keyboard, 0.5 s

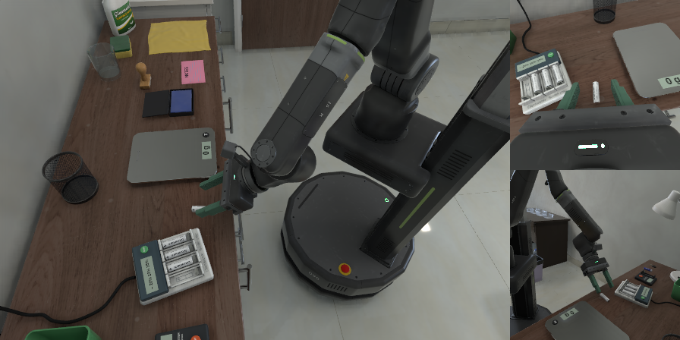R -100 582 363, -79 62 1, 1 0 100, 60. Camera 1436, 2 80 61, 100 -2 0

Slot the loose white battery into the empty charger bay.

> d1 f21 s1 x24
